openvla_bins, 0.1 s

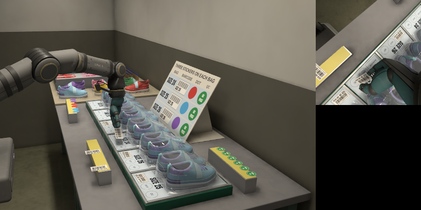R -152 84 1192, 24 84 -49, -21 54 81, 12, tips 12 22 104, 13 57 105, 6 36 62. Base. Camera 505, 1 -95 -30

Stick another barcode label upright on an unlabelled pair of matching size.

128 128 128 128 128 128 37 128 128 128 128 128 128 128 128 128 128 153 128
